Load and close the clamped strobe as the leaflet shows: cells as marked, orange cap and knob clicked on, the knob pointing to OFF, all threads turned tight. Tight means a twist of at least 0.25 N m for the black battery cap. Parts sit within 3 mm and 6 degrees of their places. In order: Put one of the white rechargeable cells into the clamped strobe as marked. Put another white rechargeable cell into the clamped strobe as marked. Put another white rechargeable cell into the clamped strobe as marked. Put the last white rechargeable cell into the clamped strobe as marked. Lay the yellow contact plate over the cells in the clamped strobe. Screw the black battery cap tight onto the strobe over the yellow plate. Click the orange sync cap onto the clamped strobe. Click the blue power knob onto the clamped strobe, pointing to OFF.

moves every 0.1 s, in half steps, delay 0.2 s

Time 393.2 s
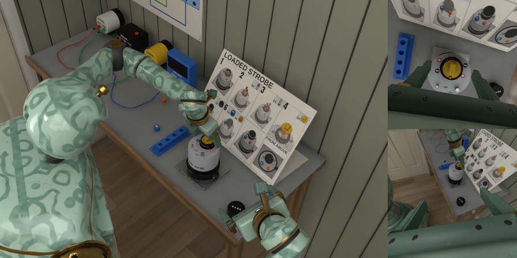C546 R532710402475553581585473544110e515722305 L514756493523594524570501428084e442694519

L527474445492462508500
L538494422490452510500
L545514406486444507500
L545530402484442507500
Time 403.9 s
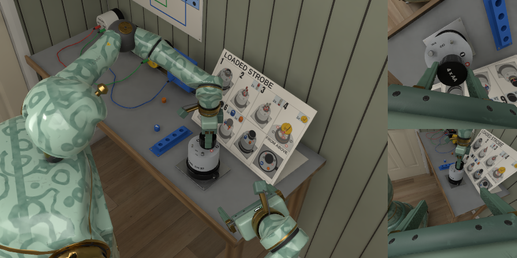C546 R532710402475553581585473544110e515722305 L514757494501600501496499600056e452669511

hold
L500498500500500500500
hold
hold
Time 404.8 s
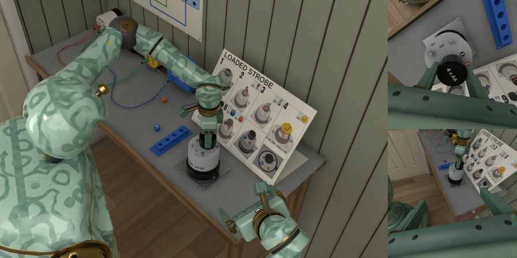C546 R532710402475553581585473544110e515722305 L514757494501600501497499600066e452668511

L498500500500498500500
Re500500500 L498502498500468504500e498518506
L498506496500426504500e493538514
L498508498500398502500
L498504500500390500500
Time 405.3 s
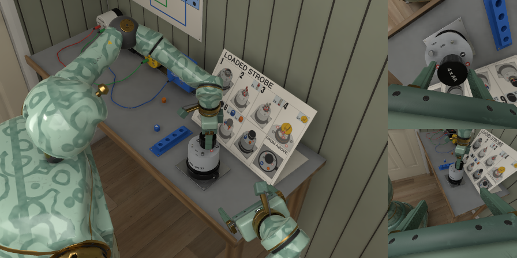C546 R532710402475553581585473544110e515722305 L514758493500600501481499598066e452672512

L500498498500390500500
L500498498502390500500
L500500500502390500500
L500500500500388500500
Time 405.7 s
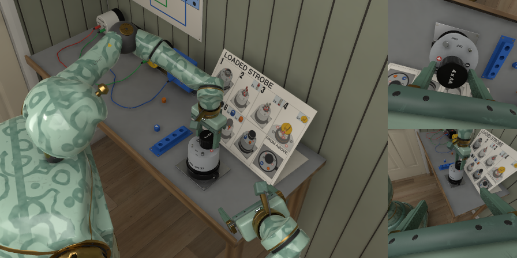C546 R532710402475553581585473544110e515722305 L514758493499600501416499555066e451674513

L500498500500390500500
L500498502500390500500
L498500502500390500500
L500500500500390500500
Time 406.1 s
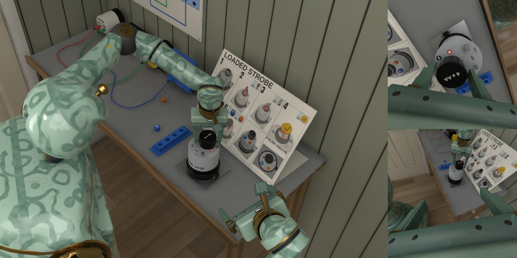C546 R532710402475553581585473544110e515722305 L514758493499600501403500477066e451676514

L500500500502390500500
L500498500502390500500
L498498500500390500500
L498498500500390500500
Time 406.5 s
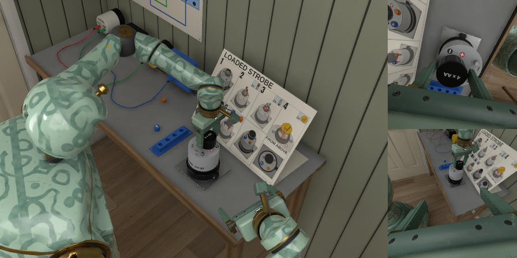C546 R532710402475553581585473544110e515722305 L514759493500600501450501414066e450678515

L498500500500390502500
L500500500500390500500e498504502
L500498500500388500500
L498498500500390500500
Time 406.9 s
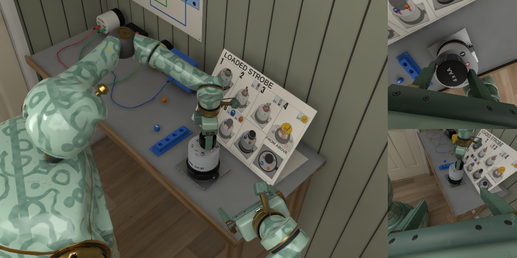C546 R532710402475553581585473544110e515722305 L514759493500600500527500404066e449680515

L498498500502390502500
L498500500502390502500
L498500500500390500500
L498500500500390500500
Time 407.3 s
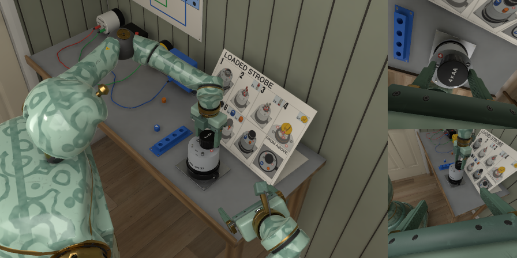C546 R532710402475553581585473544110e515722305 L513758493500600501589501454066e449682516

L498498500500390500500
L498498500500390500500
L498500498500388500500e500504500
L500500498500390500500
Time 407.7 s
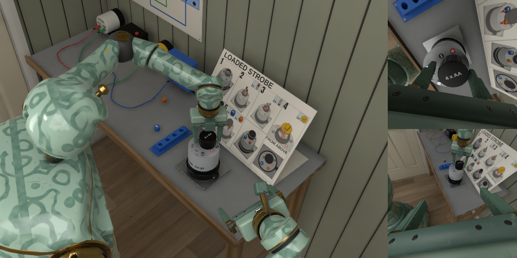C546 R532710402475553581585473544110e515722305 L513758493500600501595500532066e447685517

L500498498500390502500
L498498500500390502500
L500498500500410500500
L500500498500440500500e492548502
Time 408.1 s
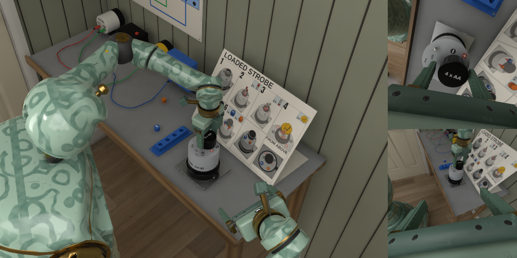C546 R532710402475553581585473544110e515722305 L513758493500600501542499591066e447687517

L502498498500458500500e490588498
L500498502500462498500e488602491
L500500504500462498500e491594484
L500500504500464500500e495578480
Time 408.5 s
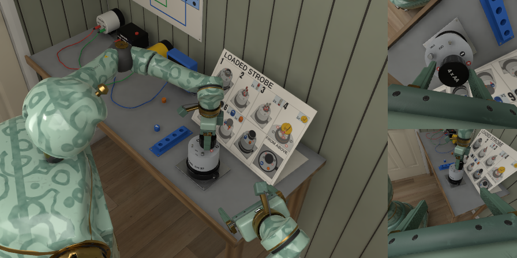C546 R532710402475553581585473544110e515722305 L514758493500600501499499600066e445702516

L498500502500476500500
Le500520494
hold
hold
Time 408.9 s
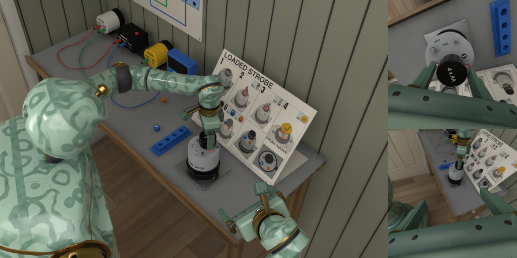C546 R532710402475553581585473544110e515722305 L513758493500600501477499597066e445712513

L500498498500500500460
L500498498500500500460
L498500502500500500460
L498500502500500500490
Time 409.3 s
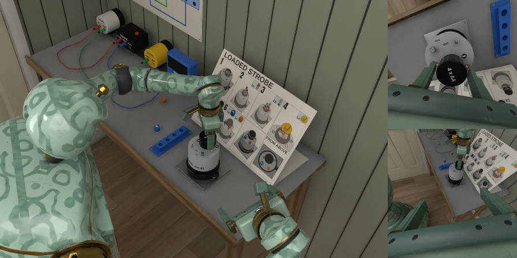C546 R532710402475553581585473544110e515722305 L513758493500600501478499597055e445713513

L498500502502504500490
L498500502502542500490
L500500502500586500500
L500500502502608500500
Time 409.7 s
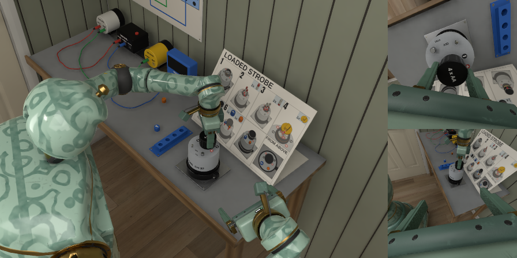C546 R532710402475553581585473544110e515722305 L513758493500600501489499599055e445712513

L500500502502614498500
L500500502502616498500
L500500502502614498500
L500500500502614498500
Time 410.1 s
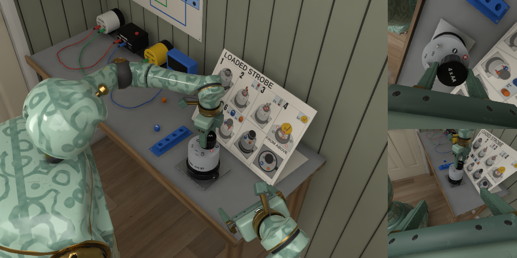C546 R532710402475553581585473544110e515722305 L513758493499600500564500577055e445707515

L500500500502614498500
L500500500500614498500
L500500500500614498500
L500500500500612496500
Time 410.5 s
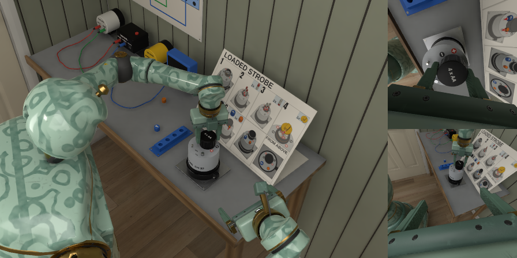C546 R532710402475553581585473544110e515722305 L514758493499600501600501504055e446701516

L500500500500612496500
L500500498498614498500
L500500498498614498500
L500502498498614498500
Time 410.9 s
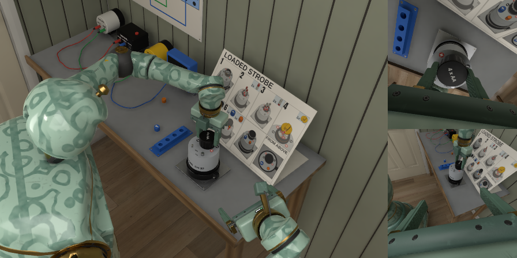C546 R532710402475553581585473544110e515722305 L514758493499600501570502429055e446697516

L500502498498614498500
L500502498498612498500
L500502496496612498500
L498502496496614500500
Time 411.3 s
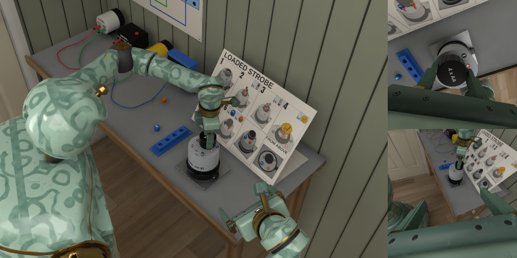C546 R532710402475553581585473544110e515722305 L514758493499600502495502400055e447693517

L498502496496614500500
L498502496496614500500
L498502496496614500500
L498502496498614502500
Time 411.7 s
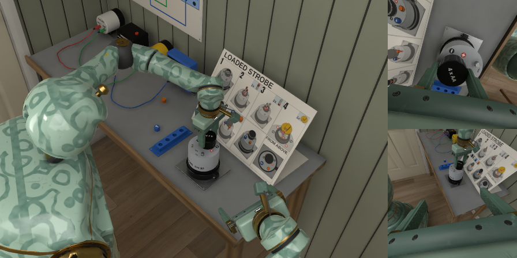C546 R532710402475553581585473544110e515722305 L514758493500600502423501436055e447690517

L498502496498612502500
L498502496498614502500
L496502496498614502500
L496502496498614502500
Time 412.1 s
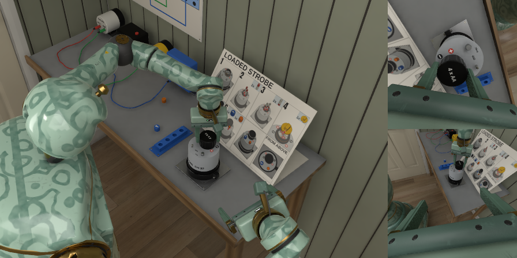C546 R532710402475553581585473544110e515722305 L514759493501600502401500514055e447687517

L496502496500614502500
L496502496500614502500
L496502496500608502500
L496502496500570502500
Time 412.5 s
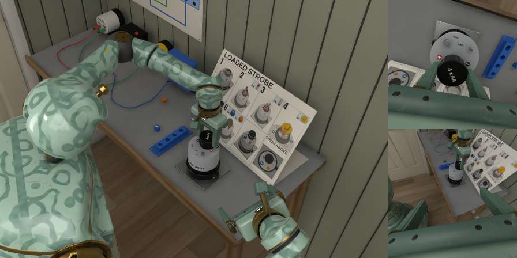C546 R532710402475553581585473544110e515722305 L514759493501600501444500583055e448684516

L496502496500530502500
hold
hold
L498498500500500500500
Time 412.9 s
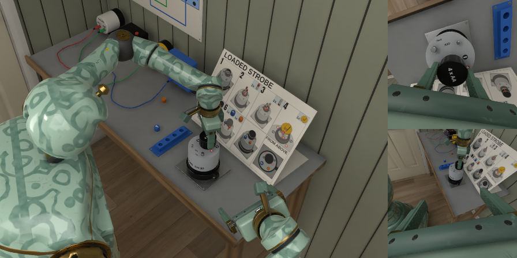C546 R532710402475553581585473544110e515722305 L514759493501600501473499596055e448683516

hold
hold
hold
L498498500500500500500
hold
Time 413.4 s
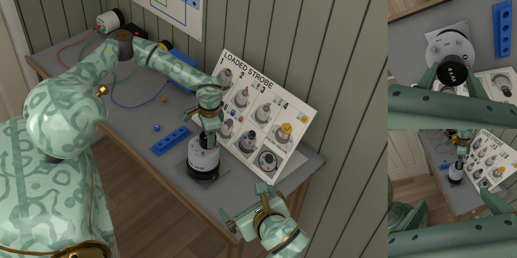C546 R532710402475553581585473544110e515722305 L514759493501600501474499597055e448683516

hold
hold
hold
L498498500500500500511
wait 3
L500500498500474502500
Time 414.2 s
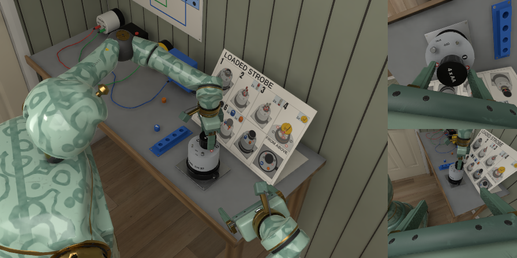C546 R532710402475553581585473544110e515722305 L513758494501600501474499597066e448683516

L498502496500432502500
L498502496500402502500
L498502500500392500500
L500500500500392500500
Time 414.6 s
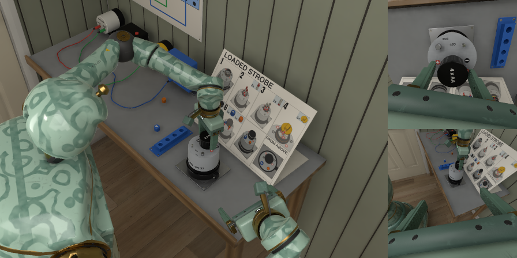C546 R532710402475553581585473544110e515722305 L513759493500600501437499578066e448684516

L500498500500392500500
L500498498500392502500
L500500500500394500500
L500500500502394500500
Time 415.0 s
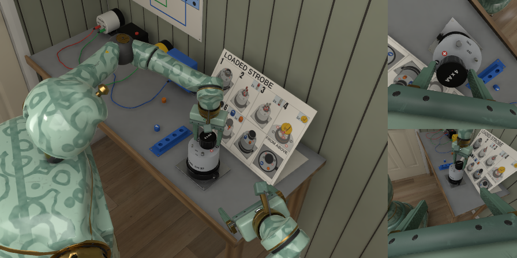C546 R532710402475553581585473544110e515722305 L514759493499600500400499510066e448687516

L500498500500394500500
L500498500500392500500
L500500500500392500500
L500500500500392500500
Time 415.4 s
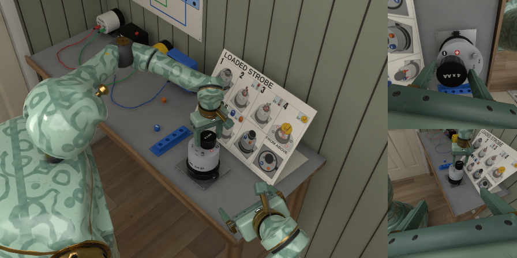C546 R532710402475553581585473544110e515722305 L514759493500600501423500437066e447690517

L500500500500394500500
L498498500500394500500
L500498502500392500500
L498498502500392502500
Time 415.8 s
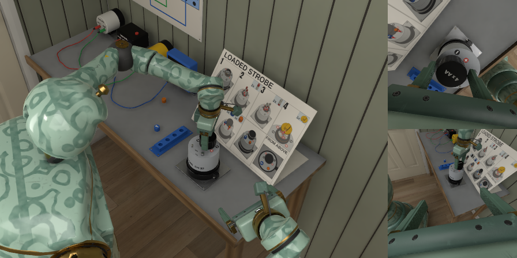C546 R532710402475553581585473544110e515722305 L514759493500600501490501400066e447693517

L500500502500394500500
L500500500500394500500
L498498500500392500500
L498498500500392500500
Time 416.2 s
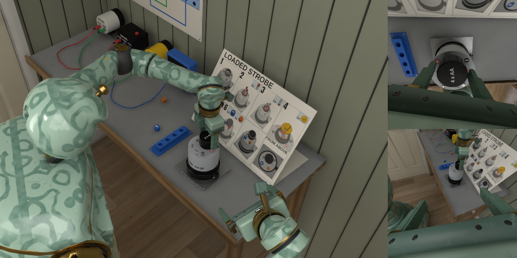C546 R532710402475553581585473544110e515722305 L514759493500600501564500423066e446697517

L498500500500394500500
L498500500500394502500
L498500500500392502500
L500498500500392500500
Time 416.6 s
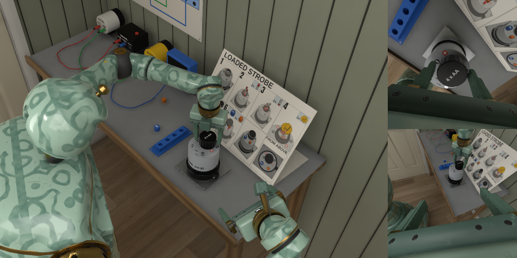C546 R532710402475553581585473544110e515722305 L513759493500600501600500490066e445701516

L500498500500392500500
L498500500500392500500
L498500500500394500500
L498498498500394500500
